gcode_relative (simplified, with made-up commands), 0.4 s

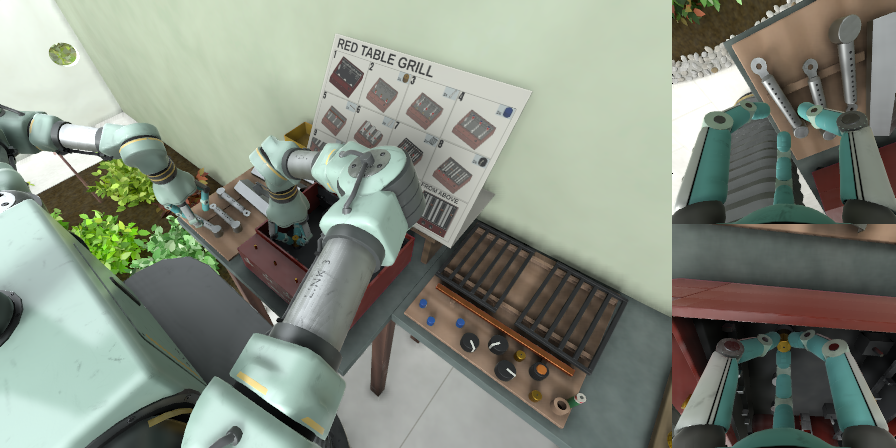R 419 149 42, 0 0 -100, 90 -43 0, 11, tips 0 -14 146, 12 7 146, -12 6 146. L 304 397 54, 12 1 -99, 99 12 12, 38, tips 0 27 147, 23 -13 146, -23 -13 146. Base. Camera 147 -286 676, 44 47 -77, 67 -74 -7

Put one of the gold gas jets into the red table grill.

T1 G91 G1 X-0.2 Y-0.4 Z0.0 A4.9 B8.9 C-30.9 S0.0
T1 M100 (thumb) 0.0 4.2 -2.9
T1 M100 (index) -4.9 -2.2 -4.0
T1 M100 (middle) 5.3 -3.0 -4.3
